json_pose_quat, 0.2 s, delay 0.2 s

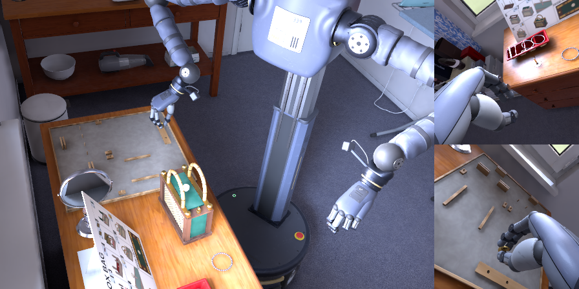R 330 -326 116, 0 0 -100, 88 -48 0, 5, tips 15 36 125, 24 56 126, 6 57 126, -10 42 56, -22 42 51. L 460 420 272, 0 0 -100, -98 17 0, 21, tips 15 -29 125, 24 -65 125, 6 -65 125, -10 -40 66, -21 -39 59. Base. Camera 1312 550 1202, -63 -40 -67, -60 79 9
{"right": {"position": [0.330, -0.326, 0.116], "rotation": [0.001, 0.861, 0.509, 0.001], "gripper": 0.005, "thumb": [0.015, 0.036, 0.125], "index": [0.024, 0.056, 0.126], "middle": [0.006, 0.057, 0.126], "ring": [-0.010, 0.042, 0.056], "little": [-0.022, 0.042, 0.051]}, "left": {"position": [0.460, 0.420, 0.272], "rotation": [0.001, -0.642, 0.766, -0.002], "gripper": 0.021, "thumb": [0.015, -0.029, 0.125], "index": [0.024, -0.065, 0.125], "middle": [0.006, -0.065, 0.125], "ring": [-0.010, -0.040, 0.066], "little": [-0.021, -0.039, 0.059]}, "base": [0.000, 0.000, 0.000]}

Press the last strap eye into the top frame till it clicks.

{"right": {"position": [0.393, -0.251, 0.138], "rotation": [0.000, 0.853, 0.521, 0.000], "gripper": 0.000, "thumb": [0.016, 0.047, 0.121], "index": [0.023, 0.051, 0.124], "middle": [0.006, 0.052, 0.124], "ring": [-0.011, 0.042, 0.056]}, "left": {"position": [0.461, 0.420, 0.272], "ring": [-0.010, -0.040, 0.065]}}
